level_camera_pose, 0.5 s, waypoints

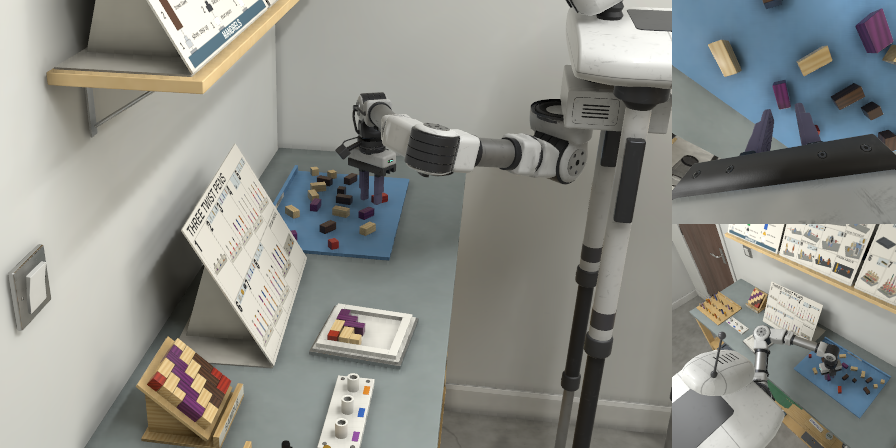R 91 863 1982, 1 100 -1, -74 1 68, 31. Base. Camera 1780, 0 43 90, 100 -1 0
R523716745501600499426501568031 B500500500

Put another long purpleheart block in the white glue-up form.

R523722746501600500427501569031
